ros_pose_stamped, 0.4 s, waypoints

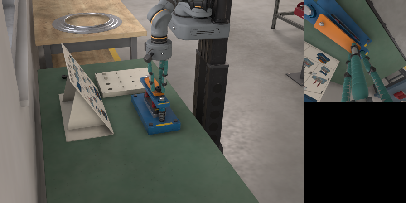R 335 557 170, -1 0 -100, -100 -2 1, 37. Base. Camera 643 1928 879, -18 -86 -48, -98 20 1
pose: {position: {x: 0.3346, y: 0.5572, z: 0.1696}, orientation: {x: 0.714, y: -0.700, z: -0.003, w: 0.002}}
gripper: {position: 0.0368}
base: {forward: 0.0000, left: 0.0000, turn_left: 0.000}

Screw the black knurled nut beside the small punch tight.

pose: {position: {x: 0.3344, y: 0.5573, z: 0.1700}, orientation: {x: 0.941, y: -0.340, z: -0.003, w: -0.001}}
base: {forward: 0.0000, left: 0.0001, turn_left: 0.000}
